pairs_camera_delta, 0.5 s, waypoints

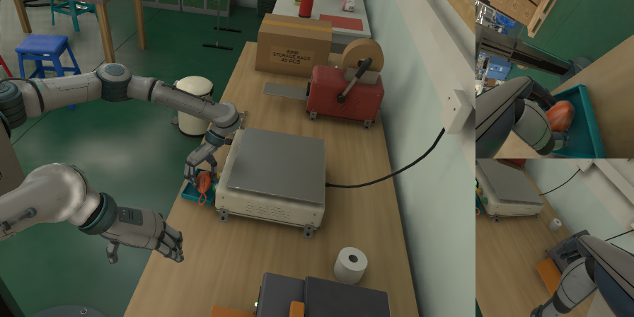R -168 170 681, -6 76 64, 96 -13 25, 93, tips 15 -10 122, 21 103 119, 4 105 123, -13 105 119, -28 101 98. L -113 70 1182, 14 92 35, 98 -18 9, 39, tips 14 -17 122, 21 -72 123, 4 -71 123, -12 -69 119, -27 -69 107. Camera 845, 6 -76 -64

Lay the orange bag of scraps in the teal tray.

R: position x=+0 y=+0 z=+0 | L: position x=+0 y=+1 z=+1 rotation rx=+0.1 ry=+0.0 rz=+0.0 grip=-23 thumb thumb_x=+2 thumb_y=-19 thumb_z=-4 index index_x=+0 index_y=+16 index_z=-2 middle middle_x=+1 middle_y=+11 middle_z=-3 ring ring_x=+0 ring_y=+0 ring_z=+0 little little_x=+0 little_y=+5 little_z=+0
